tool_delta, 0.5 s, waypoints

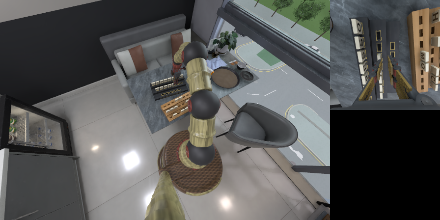R 101 887 735, 0 100 1, 35 1 -94, 19. Base. Camera 1017, 0 90 43, 100 0 0

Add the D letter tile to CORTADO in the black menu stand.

R514695498499500487500 B500500500
